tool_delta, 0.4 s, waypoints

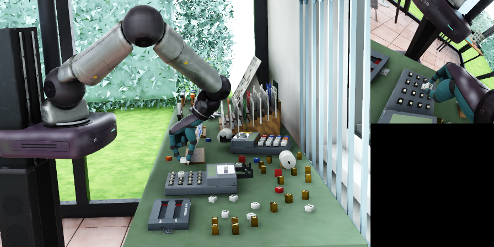R -28 404 1438, 0 100 1, -97 0 25, 6, tips 15 30 124, 16 58 126, 7 45 63, -10 43 56, -22 42 51. Base. Camera 501, -1 21 98, 100 5 0

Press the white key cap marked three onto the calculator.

R524506522500500477494t501512497i502489496m500499500r500500500l501499501 B500501500
